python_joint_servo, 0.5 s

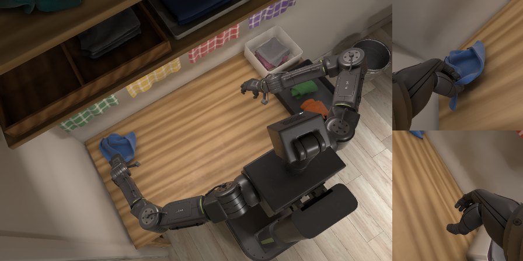R joints 86 57 -113 120 37 -41 61, 483 -160 950, 5 2 -100, 88 46 5, 41, tips 12 12 104, 18 66 105, 3 66 105, -10 67 102, -23 68 92. L joints 33 62 -48 63 76 -28 -4, 551 524 854, 7 1 -100, -99 -7 -7, 3, tips 13 -34 103, 17 -50 105, 3 -51 104, -11 -46 102, -24 -48 92. Torso joints 802. Base. Camera -55 307 2288, 36 -11 -93, -51 -85 -10
right.servo_j([1.499, 1.001, -1.972, 2.088, 0.643, -0.720, 1.059])
right.gripper.move(0.041)
right.move_thumb(0.012, 0.012, 0.104)
right.move_index(0.018, 0.066, 0.105)
right.move_middle(0.003, 0.066, 0.105)
right.move_ring(-0.010, 0.067, 0.102)
right.move_little(-0.023, 0.068, 0.092)
left.servo_j([0.568, 1.085, -0.836, 1.092, 1.332, -0.495, -0.063])
left.gripper.move(0.003)
left.move_thumb(0.013, -0.034, 0.103)
left.move_index(0.017, -0.050, 0.105)
left.move_middle(0.003, -0.051, 0.104)
left.move_ring(-0.011, -0.046, 0.102)
left.move_little(-0.024, -0.048, 0.092)
torso.move(0.802)
base.move(0.000, 0.000, 0.000)

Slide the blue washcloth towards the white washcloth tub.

right.servo_j([1.499, 1.002, -1.972, 2.090, 0.641, -0.721, 1.059])
right.move_thumb(0.013, 0.012, 0.104)
left.servo_j([0.504, 1.151, -0.842, 1.231, 1.207, -0.470, 0.139])
left.gripper.move(0.000)
left.move_thumb(0.014, -0.044, 0.100)
left.move_index(0.017, -0.043, 0.103)
left.move_middle(0.003, -0.049, 0.103)
left.move_little(-0.023, -0.048, 0.092)
